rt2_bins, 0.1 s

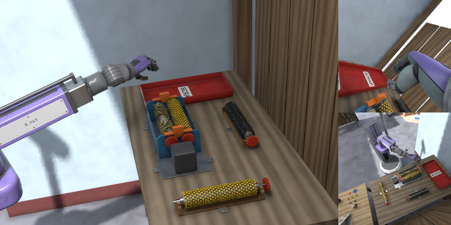R 752 15 236, 60 22 -77, 71 30 63, 26, tips 15 27 122, 21 68 123, 4 68 123, -12 69 120, -28 70 107. Base. Camera -60 -1506 1042, 44 75 -50, 83 -55 -8

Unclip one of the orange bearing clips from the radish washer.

0 129 127 126 115 124 133 183 128 128 128 128 128 128 128 128 128 128 128 128 128 128 128 128 128 128
